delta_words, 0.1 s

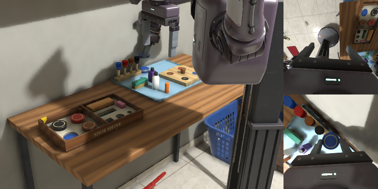R 22 626 1747, -32 95 -1, -4 0 100, 58. L 51 315 940, 0 100 0, -56 0 83, 110. Base. Camera 734, 0 44 90, 100 -1 0

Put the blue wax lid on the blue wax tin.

R left 1 down 30 tipaway 0 close 10 L right 0 tipaway 0 B500500500
